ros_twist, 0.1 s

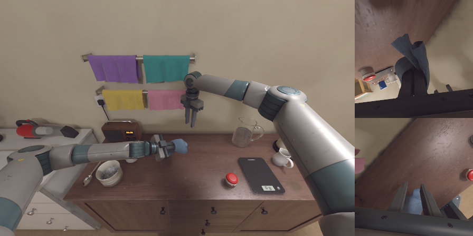R 705 -74 367, 0 0 -100, -78 -63 0, 35. L 625 -13 264, 48 -77 -43, 87 34 36, 3. Base. Head 0 35. Camera 145 1 801, 82 0 -58, 0 -100 0

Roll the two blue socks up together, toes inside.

right_twist: {linear: {x: 0.014, y: -0.115, z: -0.027}, angular: {x: 0.01, y: 0.00, z: -0.08}}
right_gripper: {position: 0.035}
left_twist: {linear: {x: 0.012, y: -0.085, z: -0.022}, angular: {x: 0.38, y: 0.03, z: -0.10}}
left_gripper: {position: 0.005}
cmd_vel: {linear: {x: 0.000, y: 0.000}, angular: {z: 0.00}}
head: {pan: 0.00, tilt: 0.00}
